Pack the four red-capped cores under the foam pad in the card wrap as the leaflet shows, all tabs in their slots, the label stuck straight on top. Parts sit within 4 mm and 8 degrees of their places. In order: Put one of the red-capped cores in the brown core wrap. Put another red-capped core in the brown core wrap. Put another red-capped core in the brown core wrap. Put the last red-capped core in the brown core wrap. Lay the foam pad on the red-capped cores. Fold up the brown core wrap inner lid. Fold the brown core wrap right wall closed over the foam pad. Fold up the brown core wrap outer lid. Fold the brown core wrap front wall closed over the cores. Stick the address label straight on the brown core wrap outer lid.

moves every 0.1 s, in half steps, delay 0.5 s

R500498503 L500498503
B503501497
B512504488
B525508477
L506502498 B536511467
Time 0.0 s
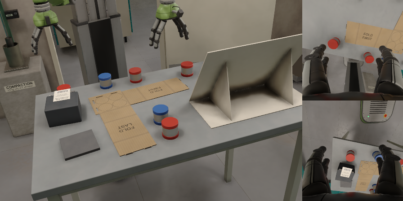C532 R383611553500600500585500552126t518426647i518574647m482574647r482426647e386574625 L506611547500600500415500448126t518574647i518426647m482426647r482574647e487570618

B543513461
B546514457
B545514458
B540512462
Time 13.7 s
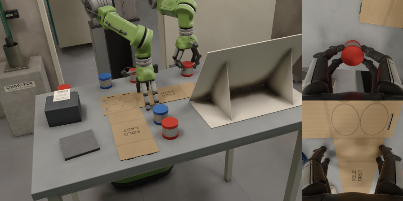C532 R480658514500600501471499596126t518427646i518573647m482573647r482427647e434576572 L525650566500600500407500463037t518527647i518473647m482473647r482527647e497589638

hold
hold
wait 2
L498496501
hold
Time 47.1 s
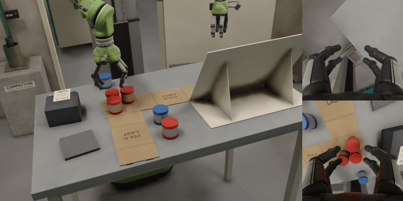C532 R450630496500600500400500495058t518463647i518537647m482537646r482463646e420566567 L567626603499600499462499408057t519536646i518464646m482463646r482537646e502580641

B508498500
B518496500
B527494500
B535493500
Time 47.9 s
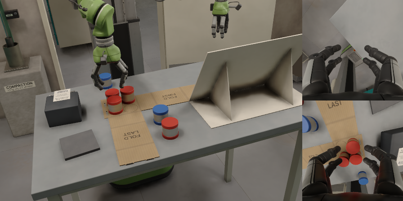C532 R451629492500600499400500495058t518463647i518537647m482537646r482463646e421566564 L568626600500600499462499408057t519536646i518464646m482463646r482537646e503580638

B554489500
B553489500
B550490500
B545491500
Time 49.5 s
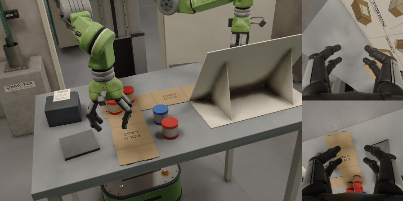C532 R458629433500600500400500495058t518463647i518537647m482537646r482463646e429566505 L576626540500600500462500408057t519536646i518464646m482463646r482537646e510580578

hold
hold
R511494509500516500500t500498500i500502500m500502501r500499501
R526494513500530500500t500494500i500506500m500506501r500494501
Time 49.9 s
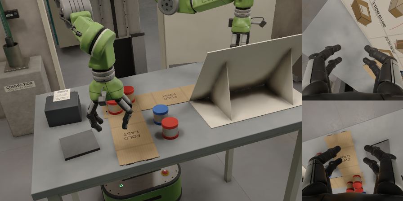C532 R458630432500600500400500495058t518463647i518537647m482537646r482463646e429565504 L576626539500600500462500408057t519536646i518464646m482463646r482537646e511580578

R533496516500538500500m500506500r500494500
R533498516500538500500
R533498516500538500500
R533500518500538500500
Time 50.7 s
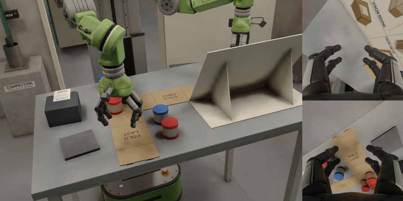C532 R467629436500600500404500526069t518458647i518542647m482543646r482457646e432567505 L576626539500600500462500408057t519536646i518464646m482463646r482537646e511580578

R532500517502538499500
R532498517499538498500
R533498516499538498500
R532502517500538500500
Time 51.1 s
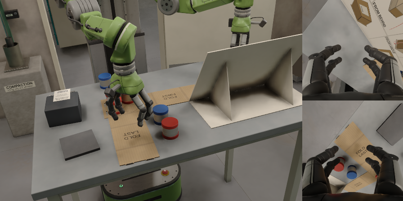C532 R473629439500600500413500549069t518458647i518542647m482543646r482457646e434568506 L576626540500600500462500408057t519536646i518464646m482463646r482537646e511580578

R532500517500536500500
R532500517500536500500
R533500518502538499500
R532502517502538499500
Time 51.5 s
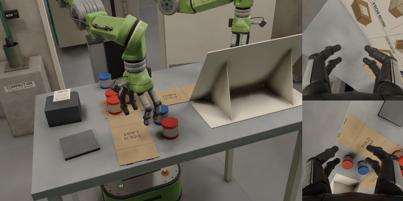C532 R481629442500600500432500574069t518458647i518542647m482543646r482457646e438569507 L576626539500600500462500408057t519536646i518464646m482463646r482537646e511580578

R532504517499538498500
R530504518499538498500
R532502517500538500500
R530504515500538500500
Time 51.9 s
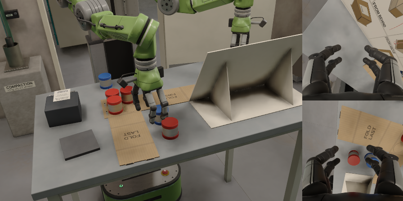C532 R487630445499600500452500587069t518458647i518542647m482543646r482457646e441569508 L576626540500600500462500408057t519536646i518464646m482463646r482537646e511580578

R530508515500538500500
R529512516499538498500
R528514515499536498500
R525518514499536498500
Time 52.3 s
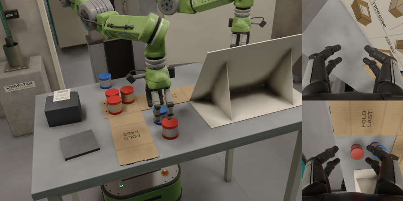C532 R495631449500600500481500598069t518458647i518542647m482543646r482457646e445569508 L576626540500600500462500408057t519536646i518464646m482463646r482537646e511580578

R517524510500538500500
R511528509502536499500
R503518505500522497500
R500506503499508498500
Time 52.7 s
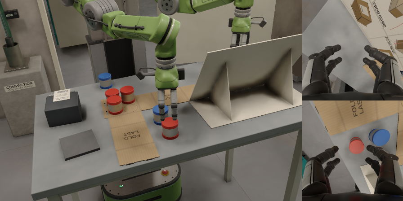C532 R501633452500600500505500600069t518458647i518542647m482543646r482457646e448570508 L576626539500600500462500408057t519536646i518464646m482463646r482537646e511580578

hold
hold
hold
hold
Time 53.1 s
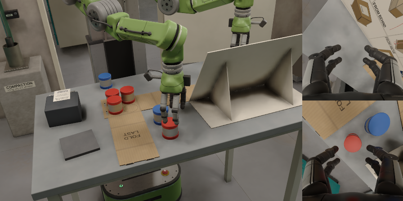C532 R505638453500600501531500595069t518458647i518542647m482543646r482457646e451570508 L576626540500600500462500408057t519536646i518464646m482463646r482537646e511580578

R497500500
R494504499
hold
hold
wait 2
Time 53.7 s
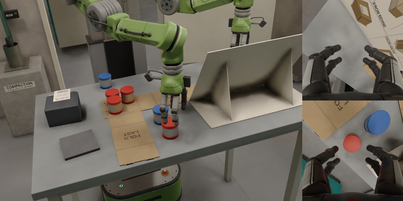C532 R505638454500600500532500595069t518458647i518542647m482543646r482457646e451571509 L576626540500600500462500408057t519536646i518464646m482463646r482537646e511580578

R500520503
R501542502
R501550502
R498542501
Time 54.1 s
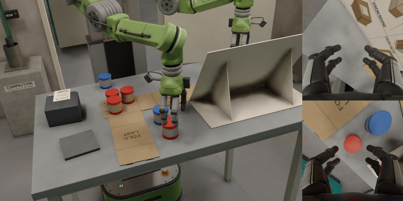C532 R505639453500600500532500595069t518458647i518542647m482543646r482457646e451571508 L576626539500600500462500408057t519536646i518464646m482463646r482537646e511580578

R497524502
R497508502
hold
hold
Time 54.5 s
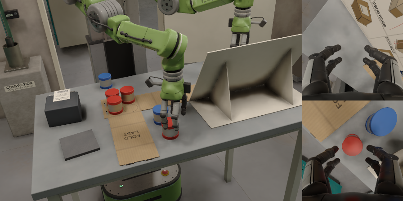C532 R505646453500600500532500595069t518458647i518543647m482543646r482457646e452571508 L576626540500600500462500408057t519536646i518464646m482463646r482537646e511580578

Rt500503500i500497500m500497500r500503500
Rt500508500i500492500m500491500r500509500
Rt500512500i500488500m500488500r500512500
Rt500512500i500488500m500488500r500512500
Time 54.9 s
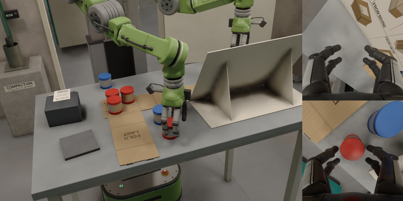C532 R505650453500600500532500595069t518458647i518543647m482543646r482457646e452572507 L576626539500600500462500408057t519536646i518464646m482463646r482537646e511580578

Rt500507500i500493500m500493500
Rt500502499i500496499r500503500
Rt500506498i500489497m500493498r500507498
Rt500511497i500483496m500488497r500512497
Ri500484496m500489497r500511497
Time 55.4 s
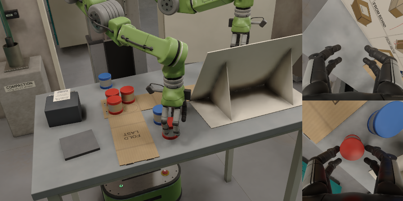C532 R505650453500600500532500595056t518464647i518536647m482536646r482463646e452572508 L576626540500600500462500408057t519536646i518464646m482463646r482537646e511580578

Rt500515496i500481495m500489497r500511497
Ri500480495
Rt500515497
Rm500498500r500502500
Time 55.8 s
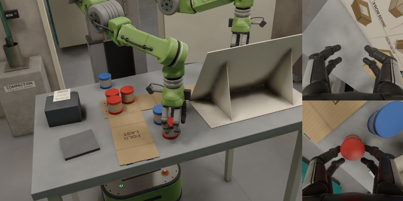C532 R505650454500600500532500595050t518467647i518533647m482527646r482473646e452572508 L576626540500600500462500408057t519536646i518464646m482463646r482537646e511580578

hold
hold
hold
R497494500
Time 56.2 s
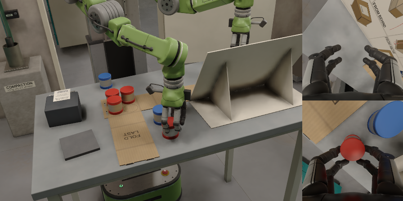C532 R505650453500600500532500595048t518469646i518532646m482516643r482484643e452572508 L576626539500600500462500408057t519536646i518464646m482463646r482537646e511580578

hold
hold
hold
R498462504
R495428506500502500500
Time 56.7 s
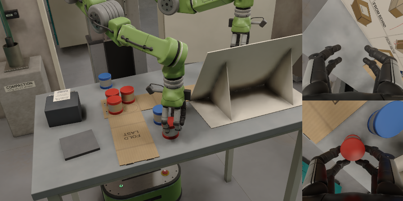C532 R505650453500600500532500595048t518469647i518532647m482514643r482486643e452572508 L576626540500600500462500408057t519536646i518464646m482463646r482537646e511580578

R482408520500506500500
R466408539501508502500
R450426560501510502500
R436448575501510502500
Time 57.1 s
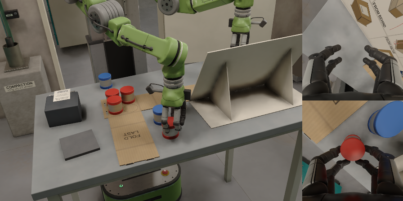C532 R505647453500600500532500595048t518469647i518532647m482514643r482486643e451572508 L576626539500600500462500408057t519536646i518464646m482463646r482537646e511580578

R427472584501510502500
R427480587501510502500
R425490588504510502500
R427496587504510502500e431510572
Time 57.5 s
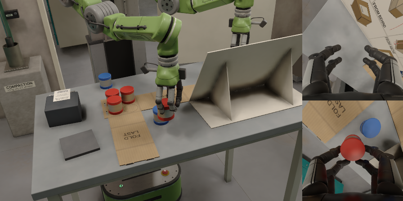C532 R501631458501600499536500593048t518469647i518532647m482514643r482486643e447573512 L576626539500600500462500408057t519536646i518464646m482463646r482537646e511580578

R427506587502510503500
R430514584502510503500
R443528568501508502500
R460536548501506502500
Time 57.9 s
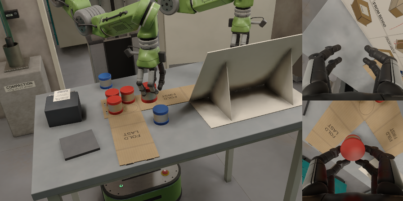C532 R485625478501600499543500590048t518469647i518532647m482514643r482486643e430581530 L576626540500600500462500408057t519536646i518464646m482463646r482537646e511580578

R480526524
hold
R498500501
hold
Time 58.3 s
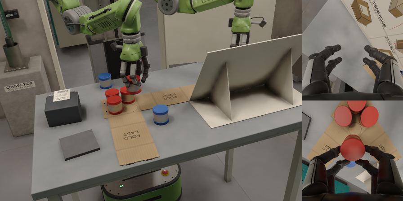C532 R471628494501600499549500587048t518469647i518532647m482514643r482486643e416584545 L576626540500600500462500408057t519536646i518464646m482463646r482537646e511580578

hold
hold
R498498504
R498500504
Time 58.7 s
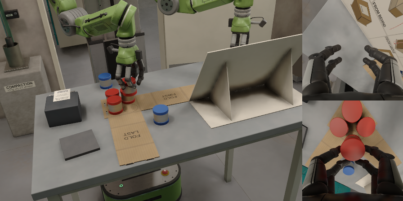C532 R469632497500600500550500587048t518469647i518532647m482514643r482486643e413586547 L576626539500600500462500408057t519536646i518464646m482463646r482537646e511580578

hold
hold
hold
R500518500
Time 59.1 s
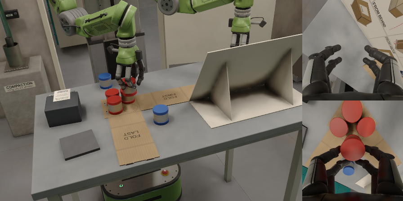C532 R469632497500600500550500587048t518469647i518532647m482514643r482486643e413586547 L576626540500600500462500408057t519536646i518464646m482463646r482537646e511580578

R499540498
R497554500
R497552500
R495544503
R493534505
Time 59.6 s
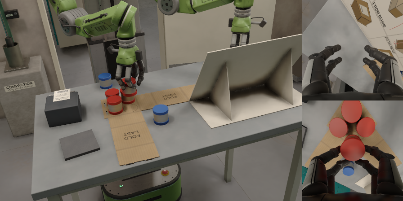C532 R469632497500600500550500587048t518469647i518532647m482514643r482486643e413586548 L576626539500600500462500408057t519536646i518464646m482463646r482537646e511580578

R493526507
R493518505
hold
R498500501
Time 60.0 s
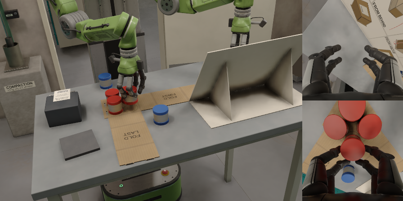C532 R469644496500600500550500587048t518469647i518532647m482514643r482486643e412590548 L576626539500600500462500408057t519536646i518464646m482463646r482537646e511580578

hold
hold
R498500501t500511498i500485497
Rt500504499i500495499
